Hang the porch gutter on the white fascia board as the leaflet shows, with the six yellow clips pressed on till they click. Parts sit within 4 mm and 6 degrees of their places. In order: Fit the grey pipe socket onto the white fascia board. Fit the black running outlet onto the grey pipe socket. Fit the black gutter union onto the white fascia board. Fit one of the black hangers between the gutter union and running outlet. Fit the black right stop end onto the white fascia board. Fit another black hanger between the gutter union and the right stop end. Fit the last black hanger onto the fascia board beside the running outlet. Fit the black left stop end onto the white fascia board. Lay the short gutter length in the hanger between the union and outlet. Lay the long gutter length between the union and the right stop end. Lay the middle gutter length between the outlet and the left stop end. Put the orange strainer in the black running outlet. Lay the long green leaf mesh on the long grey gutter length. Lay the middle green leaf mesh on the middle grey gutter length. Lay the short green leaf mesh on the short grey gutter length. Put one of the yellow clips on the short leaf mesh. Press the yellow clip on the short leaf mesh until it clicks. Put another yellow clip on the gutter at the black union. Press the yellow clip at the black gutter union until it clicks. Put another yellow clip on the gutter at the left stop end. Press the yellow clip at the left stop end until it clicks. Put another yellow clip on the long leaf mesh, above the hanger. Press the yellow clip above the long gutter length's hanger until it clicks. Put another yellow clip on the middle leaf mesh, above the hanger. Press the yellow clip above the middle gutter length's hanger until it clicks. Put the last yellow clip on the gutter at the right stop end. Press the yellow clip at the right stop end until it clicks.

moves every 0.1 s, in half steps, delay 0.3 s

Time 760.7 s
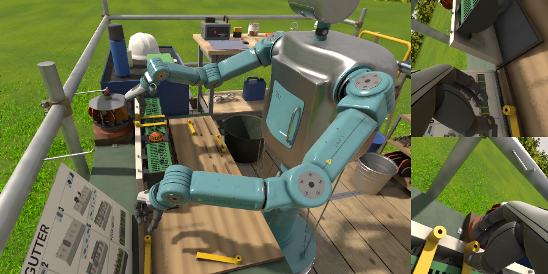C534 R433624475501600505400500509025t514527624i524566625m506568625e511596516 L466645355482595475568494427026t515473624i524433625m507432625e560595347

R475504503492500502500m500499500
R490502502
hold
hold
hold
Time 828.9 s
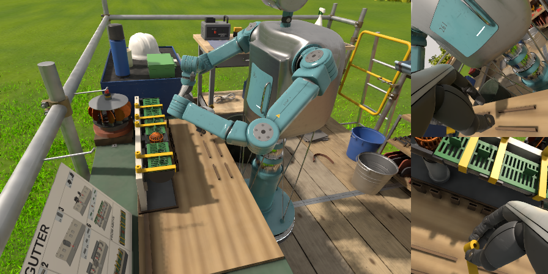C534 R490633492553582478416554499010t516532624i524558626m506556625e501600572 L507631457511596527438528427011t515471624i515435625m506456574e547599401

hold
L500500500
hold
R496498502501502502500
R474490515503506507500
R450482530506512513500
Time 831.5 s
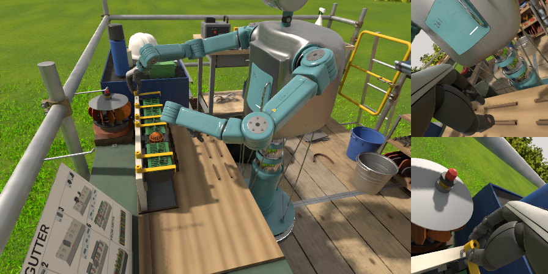C534 R420621523500600504416498554009t515533624i524558626m507556624e490579562 L505635452517596521437527427011t515471624i515435625m506456574e543595402

R500506500496504500500
R500508500494504501500t503512497i498490496
R501510502
R501512502i497489496
R500514500
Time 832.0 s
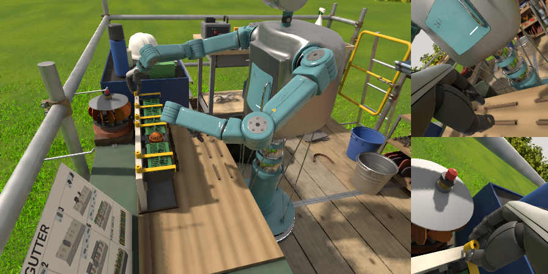C534 R420621523500600503417498555009t515532624i524557626m507556625e490579562 L505635452517596521437527427011t515471624i515435625m506456574e543595402

R502512499
R502512499t503513497
R500512500
Rt503512496
hold
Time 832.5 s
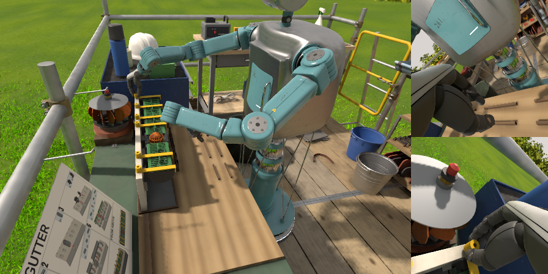C534 R420624523499600501417499556009t516533624i524558626m507556625e491581563 L505635452517596521437527427011t515471624i515435625m506456574e543595402

hold
R500502500500496500500t502507498i499493498
R500500500500494500500t500501500i500499500
Rt500499500i500501500m500501500
R501498497500498500500t500498500i499501500m500502500
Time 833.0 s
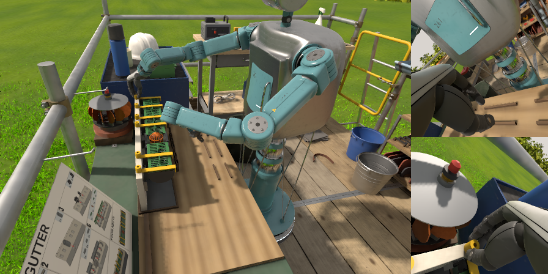C534 R420626523499600501417499556009t516533624i524558626m507556625e491582563 L505635452517596521437527427011t515471624i515435625m506456574e543595402

Rt500498500i499502500m500503500
R502498499t500498500i500502500m500503500
R502494499t500495500i500508499m500509500
R500488500t500497500m500510500e496488502
R500472500t500498500i500505499m500506500e495480503
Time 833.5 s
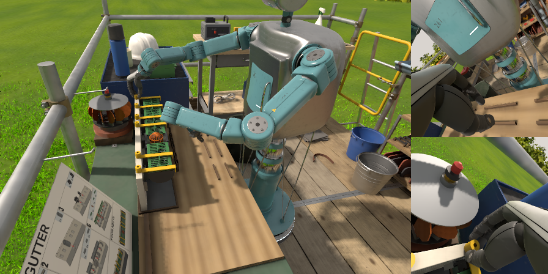C534 R420625523499600501416499553014t515531624i524560626m507558625e491582564 L505635452517596521437527427011t515471624i515435625m506456574e543595402

R496462502i500501500
R484476508499500498500
R471498514i500499500
R477506511499500498500
hold
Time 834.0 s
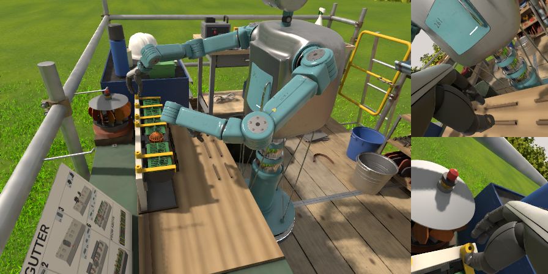C534 R420620523499600501415499553026t515527624i524568625m507568625e490579564 L505635452517596521437527427011t515471624i515435625m506456574e543595402

hold
hold
hold
R516494492501500502500
R531490485
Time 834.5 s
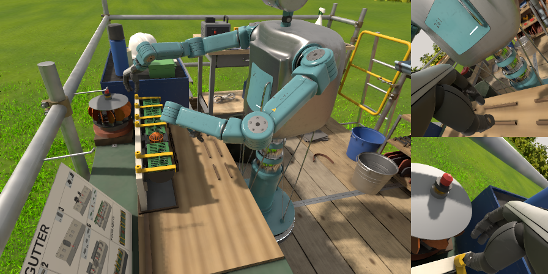C534 R416620525500600500415500553025t515527624i524567625m507567625e490577563 L505635452517596521437527427011t515471624i515435625m506456574e543595402

R523502489501498502500
R508516498
R499526503500500500500
R498526501
R499522498
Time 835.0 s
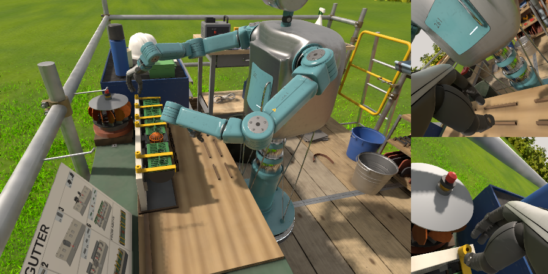C534 R420620523499600501415498553025t515527624i524567625m507567625e490579564 L505635452517596521437527427011t515471624i515435625m506456574e543595402

R500516500
hold
R498502501
hold
hold
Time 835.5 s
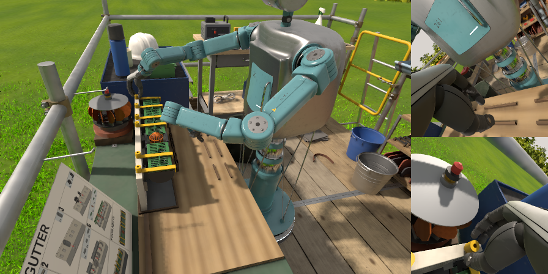C534 R420625523499600501415499553025t515527624i524567625m507567625e491581564 L505635452517596521437527427011t515471624i515435625m506456574e543595402

R500500500
Rt500505500i500495500m500496500
R500502500
Rt500505500i500495500m500496500
R500502500t500504500i500495500m500496500
Rt500499500i500495500m500496500
Ri500495500m500496501
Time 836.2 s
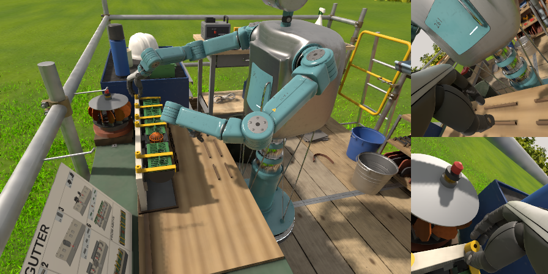C534 R420625523499600501415499553019t515530624i524563625m507565625e491581564 L505635452517596521437527427011t515471624i515435625m506456574e543595402

Ri500499500m500496501
Ri500501500m500495500
Rm500494500
Rt500504499i499497499m500498499
Rt501509498i499494499m499497498
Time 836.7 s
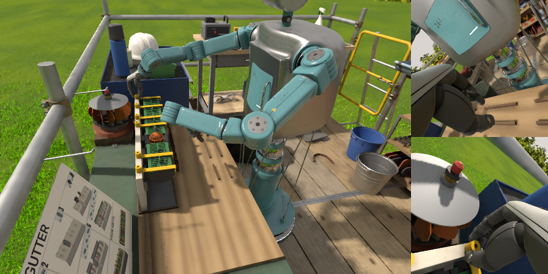C534 R420626523499600501415499553014t515530625i524558626m507559626e491581564 L505635452517596521437527427011t515471624i515435625m506456574e543595402

hold
Rt501509498m500496498
Rt501510497i499493497m500495497
Rm500496498
Rt501511497i498492497m500495498
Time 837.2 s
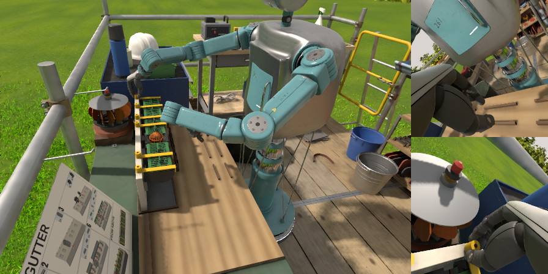C534 R420626523499600501415499553010t515532624i524558626m506556625e491581564 L505635452517596521437527427011t515471624i515435625m506456574e543595402

hold
hold
hold
R500500500500510500500
R502500499500518500500
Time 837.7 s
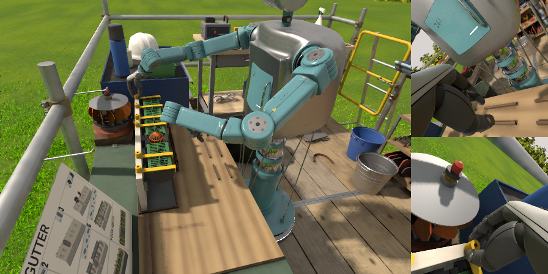C534 R420626523499600501415499553009t515532624i524558626m507555625e491582564 L505635452517596521437527427011t515471624i515435625m506456574e543595402

R502500499500522500500
R500500500500520500500
R500500500500512500500m499496498
Rm499497499
hold
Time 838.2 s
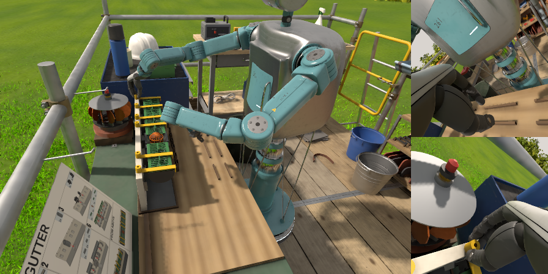C534 R420626523499600501421499562009t515532624i524558626m507555625e491581561 L505635452517596521437527427011t515471624i515435625m506456574e543595402

Ri498491497
hold
R500498500t501505499i499496499m500498499
Rt501500500i500501500m500499500
R502498499t500499500m500501500
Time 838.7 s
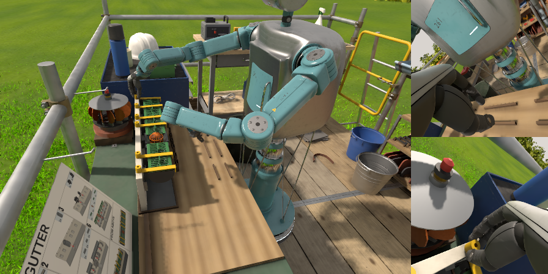C534 R420626523499600501425499566009t514533624i524558626m506555625e491581559 L505635452517596521437527427011t515471624i515435625m506456574e543595402

R501498497t500499500i500502500m500502500
R501498497t500498500i500502500m500503500
R503498496t500497500i500502500m500503500
R504496498t500494500i500507500m500511500
R502492499t500497500i500506499m500512499
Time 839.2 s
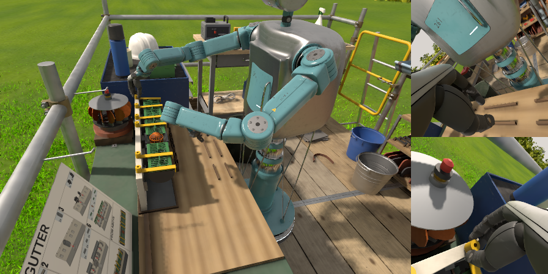C534 R420625523499600501425499566012t515531624i524560626m506556625e491581559 L505635452517596521437527427011t515471624i515435625m506456574e543595402

R500482500m500508500
R500466500m500501500
R492468506
R475486518499500498500
R472502520i500499500
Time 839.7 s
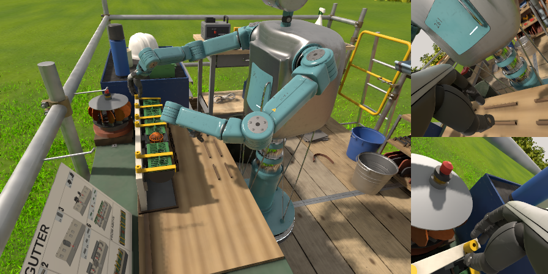C534 R421623522499600501425499566026t515526624i524567625m506569625e490580559 L505635452517596521437527427011t515471624i515435625m506456574e543595402

R485504510499500498500
hold
hold
hold
R515498490501500502500e499500507
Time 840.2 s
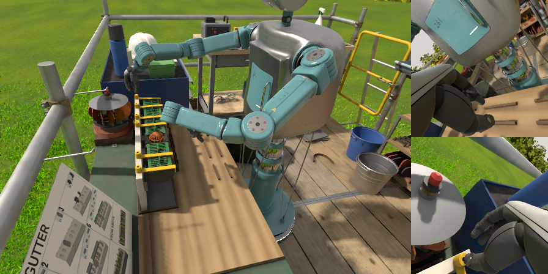C534 R416620525500600500425500566026t515526624i524567625m506567625e490577558 L505635452517596521437527427011t515471624i515435625m506456574e543595402

R528494480e501502511
R522502485501500502500
R506516495
R498526501
R498528501
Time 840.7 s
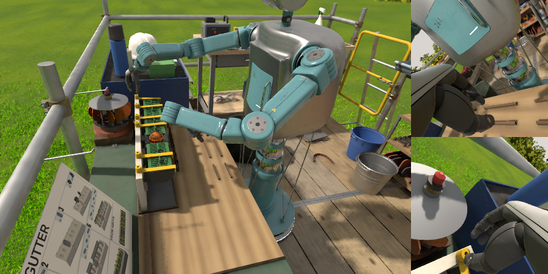C534 R419619523499600501424499565025t515526624i524566625m506567625e489577559 L505635452517596521437527427011t515471624i515435625m506456574e543595402

R498522501
R498516501
hold
hold
R500500500
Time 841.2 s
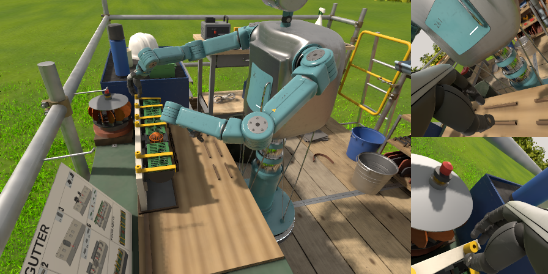C534 R420625523499600501424499565025t515526624i524566625m506567625e490580559 L505635452517596521437527427011t515471624i515435625m506456574e543595402

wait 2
R501502502t501505500i500496500m501496500
hold
Rt500505500i500496500m500496500
Rt500504500i500495500m500495500
Rt500504500
R500500500t500499500i499495500m500495500
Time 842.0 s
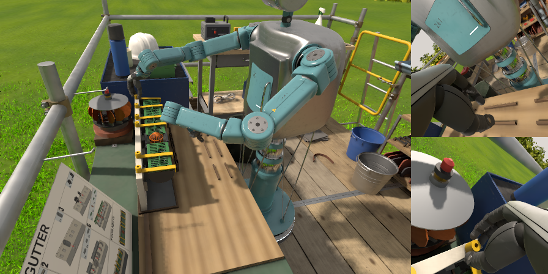C534 R420626523499600501424499565019t515530624i524564625m507564625e490581559 L505635452517596521437527427011t515471624i515435625m506456574e543595402

Ri499499500m500495500
Rm500495500
Rt500505499i500498499m500500499
Rt501512497i499495498m500498498
Rt501514496i499494498m499497497
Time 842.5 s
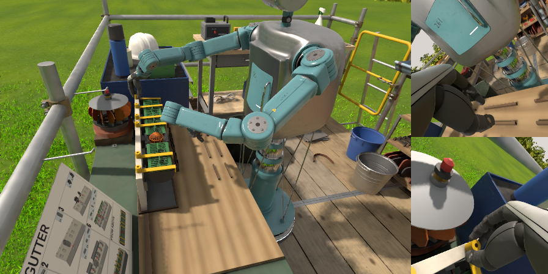C534 R420626523499600501424499566013t515530625i524559626m507558625e490581559 L505635452517596521437527427011t515471624i515435625m506456574e543595402

hold
Rt501511497m500496498
R500500500500498500500t501505499i499497499m500498500
R500498500500492500500t500499500i500499500m500500501
R500498500500492500500t500499500i500501500m500501500
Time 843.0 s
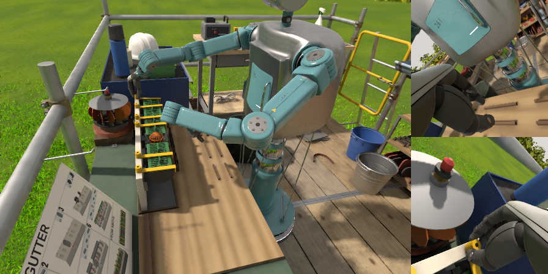C534 R420626523499600501424499566010t515533624i524559625m506557624e490581559 L505635452517596521437527427011t515471624i515435625m506456574e543595402

Rt500498500i500502500m500502500
R501498497t500498500i500502500m500503500
Rt500498500i500503500m500504500
R502496499t500496500i500505500m500507500
R502492499t500497500i500505500
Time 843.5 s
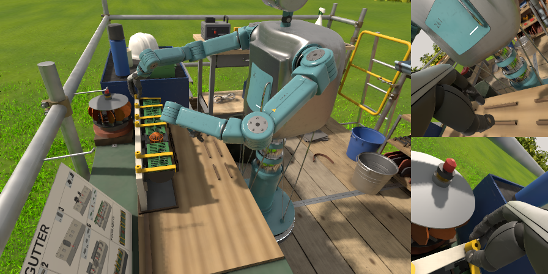C534 R420626523499600501422499562013t515531624i524560625m506558625e490581561 L505635452517596521437527427011t515471624i515435625m506456574e543595402

R500480500
R500464500m500502500
R492466506
R476486516499500498500
R472500516
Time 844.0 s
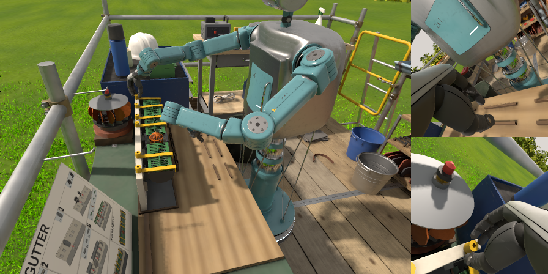C534 R420623523499600501422499562024t515527624i524566625m506566625e490580561 L505635452517596521437527427011t515471624i515435625m506456574e543595402

R486502509499500498500
R496500502
hold
hold
R516498488501498502500
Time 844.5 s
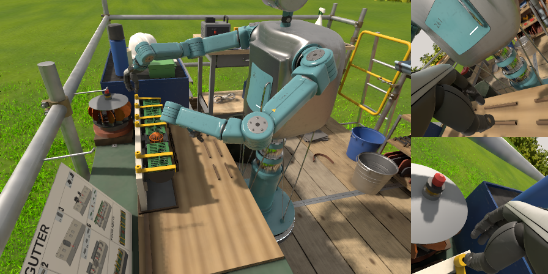C534 R416620525500600500422500562025t515527624i524566625m506567625e489577560 L505635452517596521437527427011t515471624i515435625m506456574e543595402

R531498481
R524508486501500502500
R507518497
R498526501
R498528501
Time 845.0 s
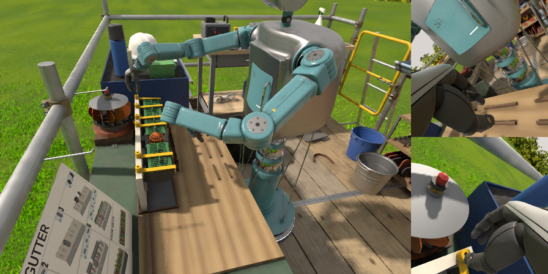C534 R419619523499600500421499562025t515527624i524567625m506567625e490578561 L505635452517596521437527427011t515471624i515435625m506456574e543595402

R500522500
R500516500
hold
hold
hold
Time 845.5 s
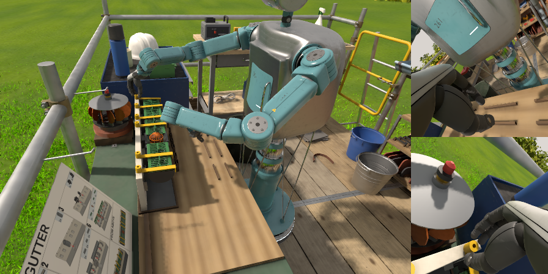C534 R420625523499600501422499562025t515527624i524567625m506567625e491581561 L505635452517596521437527427011t515471624i515435625m506456574e543595402

R498502501t501505500i500495500m500496500
hold
Rt500505500i500494500m500496500
Rt500504500i500494500m500496500
Rt500499500i500494500m500496500
Ri500494500m500496501
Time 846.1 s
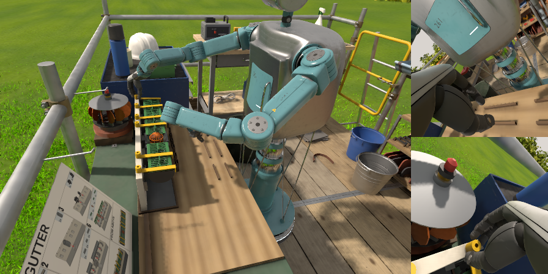C534 R420626523499600501422499562018t515530624i524563626m506564625e491582561 L505635452517596521437527427011t515471624i515435625m506456574e543595402

Ri500499499m500496500
Rm500495500
Ri499501499m500494500
Rt500504499i499497499m500499499
Rt501509498i499494499m500497498
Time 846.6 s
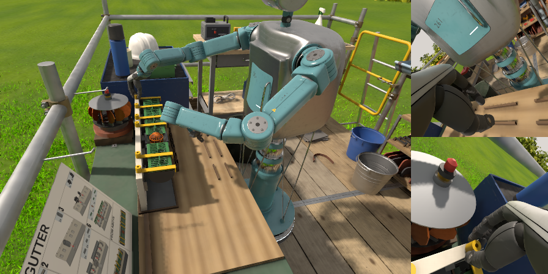C534 R420626523499600501422499562013t515530625i525557626m506558626e491582561 L505635452517596521437527427011t515471624i515435625m506456574e543595402

Rt501514496i499492498m500496496
Rt501511497m500496497
Rm500496498
hold
hold
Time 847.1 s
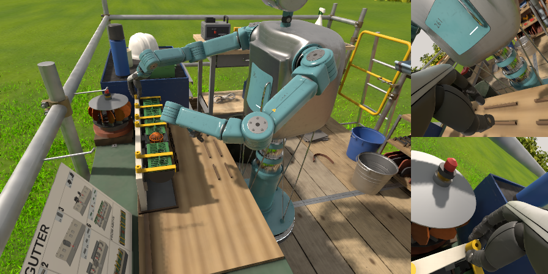C534 R420626523499600501422499562009t515532624i524557626m506556625e491582561 L505635452517596521437527427011t515471624i515435625m506456574e543595402

Ri498493498
hold
hold
R500500500500516500500e497490484
R502500499500528500500
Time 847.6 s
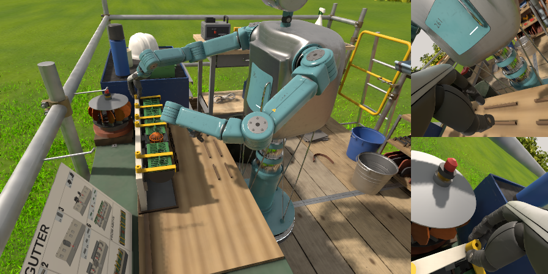C534 R420626523499600501422499562009t515532624i525557626m507556625e491582561 L505635452517596521437527427011t515471624i515435625m506456574e543595402

R501498497500522500500
hold
R500500500t503511497i498491497
Rt503510498i498492497
Rm499496499
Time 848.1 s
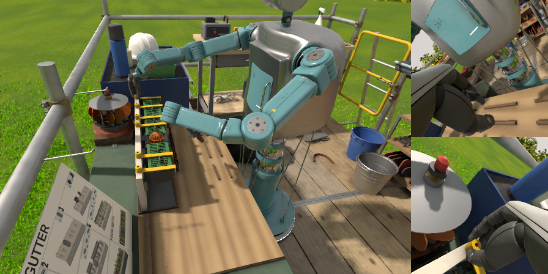C534 R420626523499600501431499572009t515532624i524557626m507556625e490580556 L505635452517596521437527427011t515471624i515435625m506456574e543595402

Rt501505499i499496499m500498500
R500498500t500500499i500501500m501500500
Rt500499499m500501499
R501498497t500499500i500501500m500502500
Rt500498500i500502500m500502500
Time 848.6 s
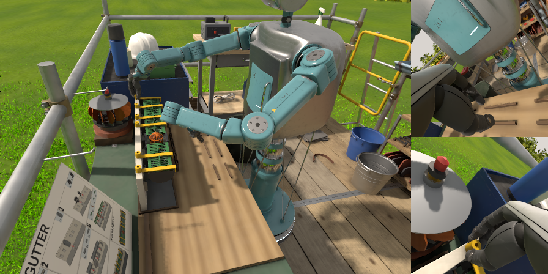C534 R420626523499600501431499572010t515532624i525557626m506556625e490580556 L505635452517596521437527427011t515471624i515435625m506456574e543595402

R503498496t500497500i500503500m500503500
R502496499t500495500i500510499m500509499
R502492499t500497501i500510499m500510500
R500480500t500499500i499506499
R500466500i499500500m500502500
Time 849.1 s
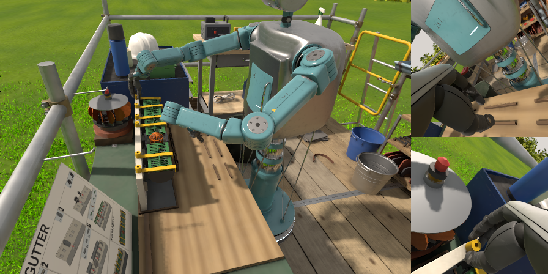C534 R420626522499600501431499572017t515528624i525561626m507560625e490580556 L505635452517596521437527427011t515471624i515435625m506456574e543595402

R493466508m500499500
R478484519499500498500
R475498521
hold
hold
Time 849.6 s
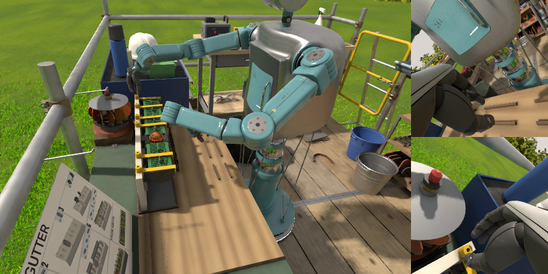C534 R419620523499600501431499572026t515527624i524567625m507568625e490577556 L505635452517596521437527427011t515471624i515435625m506456574e543595402

hold
R501512502
R502522504
R501524502
R500520500
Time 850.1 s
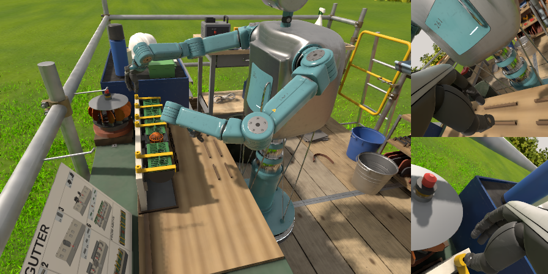C534 R417620525500600500431500572025t515527624i524567625m507567625e489576556 L505635452517596521437527427011t515471624i515435625m506456574e543595402

R501528502t500500501
R499532503
R500534504
R500530504t501499501
R500512504t502498501
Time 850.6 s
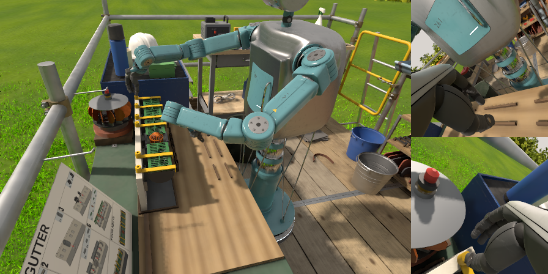C534 R417622525499600499431500572024t514528624i524567625m507567625e490578556 L506635452517596521437527427011t515471624i515435625m506456574e543595402

R500492504
R502488504
hold
hold
Rt499501500
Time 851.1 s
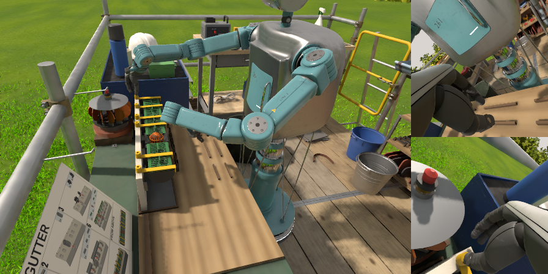C534 R417621526500600500431501572026t516526625i524567625m507567625e490578556 L505635452517596521437527427011t515471624i515435625m506456574e543595402

hold
R497502499
R496506497
R496512495
R498520496
R500526500
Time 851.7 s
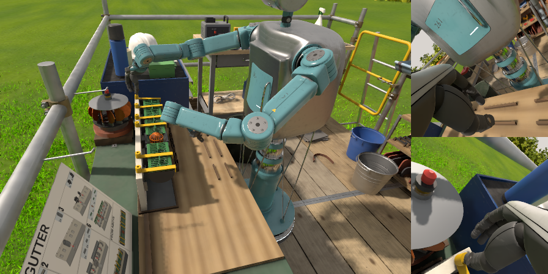C534 R417621526500600500431500572025t515527625i524567625m507567625e490577556 L505635452517596521437527427011t515471624i515435625m506456574e543595402

R501534502499500498500
R500538504t501498500
R501538506
R501524506t502496501
R501496506
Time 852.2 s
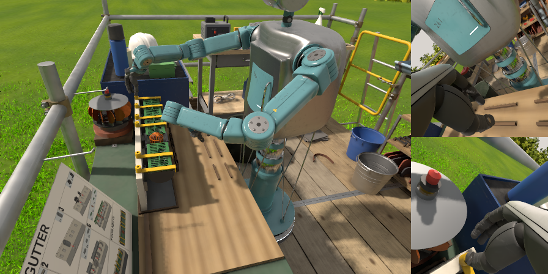C534 R416622524499600499431501572023t514529624i524567625m507567625e490578555 L506635452517596521437527427011t515471624i515435625m506456574e543595402

R500484504t502496502e496486506
R501484502
Rt500501500
hold
hold
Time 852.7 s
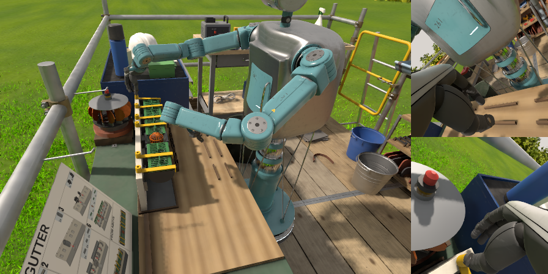C534 R416621525501600499431501572027t516525625i524567625m507567625e489577556 L505635452517596521437527427011t515471624i515435625m506456574e543595402

hold
R500500500
R500504500
R501514502
R503522501503500501500
R501524502
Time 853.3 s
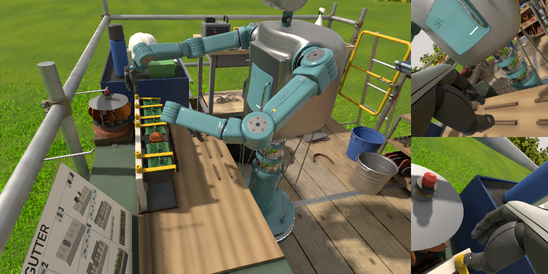C534 R417620525500600500431500572026t515526625i524567625m507567625e489576556 L505635452517596521437527427011t515471624i515435625m506456574e543595402

R501528502
R499536503t499500500
R500540504
R501540506
Rt500498501
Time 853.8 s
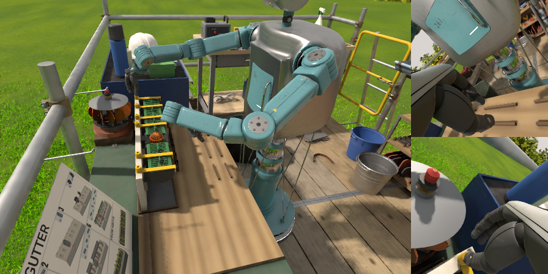C534 R417622525499600500431500572024t515528624i524567625m507567625e490577556 L506635452517596521437527427011t515471624i515435625m506456574e543595402

Rt501497502
Rt501496502
hold
R498534510505502497500t501495502
R497528512507502497500
R498526514t501495502
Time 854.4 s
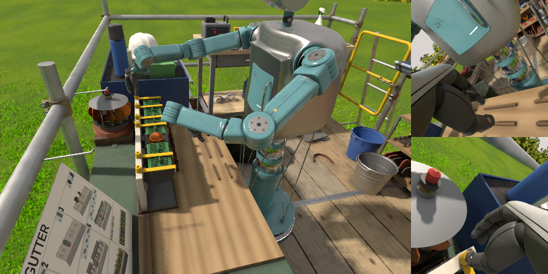C534 R417623525499600499431500572023t515529623i524567625m507567625e490577555 L506635452517596521437527427011t515471624i515435625m506456574e543595402

R497526517
R498530514
R500536509
R501544506t498501500
R501554506t497502500
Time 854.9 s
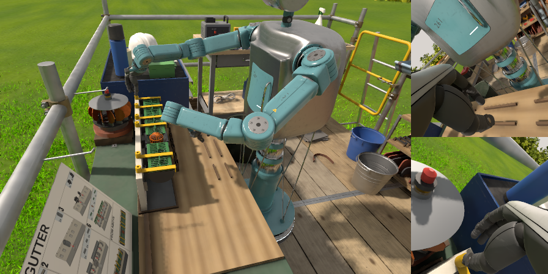C534 R416622526501600500431501572028t517524625i524567625m507567625e489577556 L505635452517596521437527427011t515471624i515435625m506456574e543595402

R502562508t497503500 L496502500499500498500
R502570508 L494504501
R501572511t498503500
R492508502499500498500t499501501i500501500m500501500
hold
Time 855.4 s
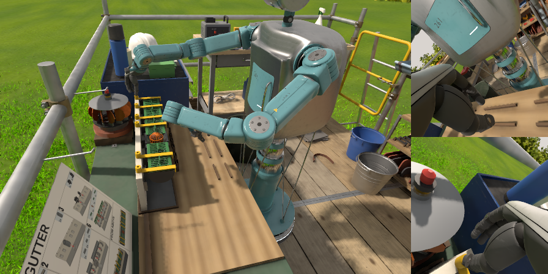C534 R416622526500600498431501572028t516524625i524567625m507567625e490577556 L506635452517596520437527427011t515471624i515435625m506456574e543595402

hold
R503508501506500504500t502502500
hold
R498506501t501498499i500503500m500503500 Lt500505500i500496500
R498502501t501492499i500509500m500509500 Lt500511500i500490500
